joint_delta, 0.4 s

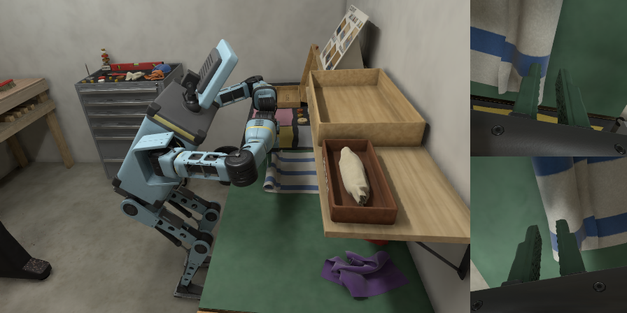R joints 133 25 -86 108 99 -95 -4, 459 -62 86, 0 0 -100, 100 -2 0, 17. L joints 136 30 -89 112 100 -93 -11, 459 96 86, 0 1 -100, -100 4 0, 17. Torso joints 266. Base. Camera 541 -1221 833, -16 84 -52, 99 13 -8

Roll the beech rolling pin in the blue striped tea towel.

R497501499506498502504500 L496502498506496503503500 B500500500
